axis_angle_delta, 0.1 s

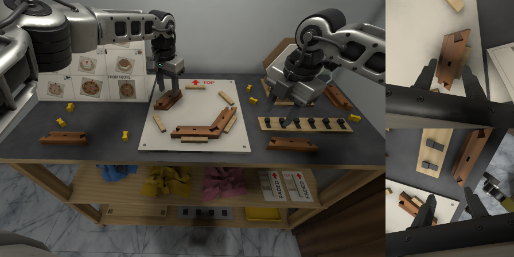R 510 -116 111, 0 0 -100, -69 -72 0, 52. L 600 230 64, 0 0 -100, 27 96 0, 47. Base. Camera 117 19 444, 65 16 -75, 25 -97 0

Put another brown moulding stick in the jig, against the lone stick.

right position: 0.0 0.0 0.0
left position: -2.6 -0.6 3.1; rotation: 0.00 0.00 1.00 5.3; gripper: 5.0
